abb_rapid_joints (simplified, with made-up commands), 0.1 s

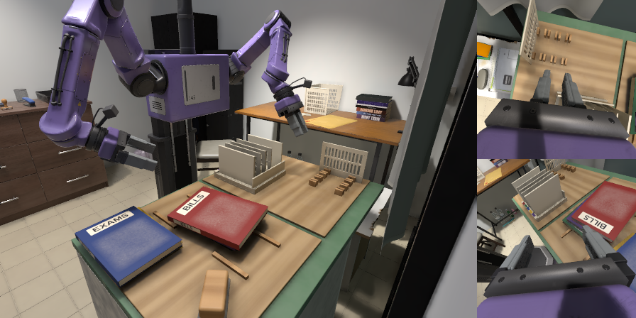R joints 152 24 -54 122 87 -97 51, 333 -384 163, 41 77 -49, 86 -51 -9, 94. L joints 135 12 45 106 77 57 72, 558 57 179, 54 4 -84, 2 -100 -4, 25. Torso joints 705. Base. Camera 938 -713 433, -60 70 -40, 76 65 0
T_ROB_R: MoveAbsJ [152.1,23.8,-54.1,122.3,87.2,-97.2,51.1], v10, fine, tool0;
T_ROB_R: g_MoveTo 94.0;
T_ROB_L: MoveAbsJ [135.1,12.4,44.5,105.8,76.9,56.5,72.3], v10, fine, tool0;
T_ROB_L: g_MoveTo 25.2;
Set_torso [704.5];
Set_base [0.0,0.0,0.0];

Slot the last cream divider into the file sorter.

T_ROB_L: MoveAbsJ [129.8,16.9,40.8,96.3,78.0,52.4,61.4], v400, fine, tool0;
